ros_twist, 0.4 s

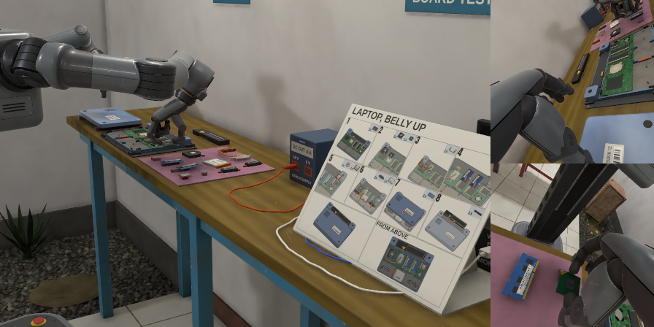R 460 -196 46, 1 0 -100, -86 51 -1, 16, tips 17 24 108, 26 67 110, 6 45 65, -13 42 58. L 590 319 124, 11 -24 -97, -38 89 -26, 96, tips 17 13 122, 29 -106 123, 6 -107 125, -18 -107 121. Base. Camera -518 -1682 490, 63 73 -27, 76 -65 0

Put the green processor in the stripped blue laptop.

right_twist: {linear: {x: 0.046, y: 0.121, z: 0.047}, angular: {x: 0.00, y: 0.00, z: -0.65}}
right_gripper: {position: 0.001}
right_thumb: {thumb_x: 0.000, thumb_y: 0.000, thumb_z: 0.000}
right_index: {index_x: 0.000, index_y: 0.000, index_z: 0.000}
right_middle: {middle_x: 0.000, middle_y: 0.000, middle_z: 0.000}
right_ring: {ring_x: 0.000, ring_y: 0.000, ring_z: 0.000}
left_twist: {linear: {x: 0.000, y: 0.000, z: 0.000}, angular: {x: 0.00, y: 0.00, z: 0.00}}
left_gripper: {position: 0.096}
left_thumb: {thumb_x: 0.000, thumb_y: 0.000, thumb_z: 0.000}
left_index: {index_x: 0.000, index_y: 0.000, index_z: 0.000}
left_middle: {middle_x: 0.000, middle_y: 0.000, middle_z: 0.000}
left_ring: {ring_x: 0.000, ring_y: 0.000, ring_z: 0.000}
cmd_vel: {linear: {x: 0.000, y: 0.000}, angular: {z: 0.000}}
